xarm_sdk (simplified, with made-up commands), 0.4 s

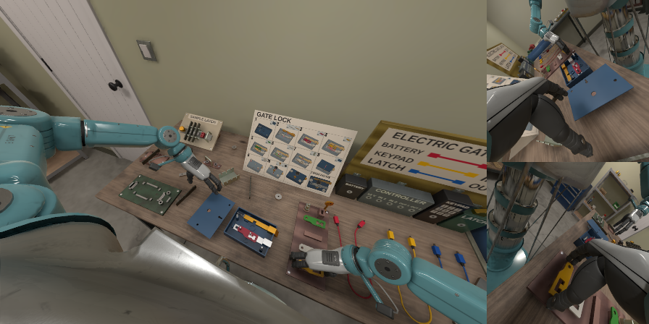R 276 -111 27, 0 0 -100, -18 98 0, 83, tips 15 -2 124, 21 96 126, 4 97 125. L 346 328 91, 0 0 -100, -8 100 0, 96, tips 16 13 123, 22 -106 124, 4 -107 126. Base. Camera 104 35 621, 59 30 -75, 45 -89 0
right.set_servo_cartesian([276.4, -111.2, 26.7, 179.9, 0.0, -169.6])
right.set_gripper_position(738)
right.move_thumb(15.4, -1.9, 124.4)
right.move_index(21.3, 96.2, 125.8)
right.move_middle(4.2, 96.7, 125.5)
left.set_servo_cartesian([345.9, 328.2, 90.9, -180.0, 0.0, -175.3])
left.set_gripper_position(850)
left.move_thumb(15.6, 12.5, 122.6)
left.move_index(21.6, -105.5, 124.1)
left.move_middle(4.1, -106.8, 125.6)
base.move(0.0, 0.0, 0.0)

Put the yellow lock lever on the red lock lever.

right.set_gripper_position(625)
right.move_thumb(15.5, 5.6, 124.4)
right.move_index(21.3, 91.7, 125.8)
right.move_middle(4.2, 89.4, 125.5)
left.move_thumb(15.7, 12.7, 122.6)
left.move_index(21.5, -105.3, 124.1)
left.move_middle(4.2, -106.7, 125.6)
base.move(0.0, 0.1, 0.0)
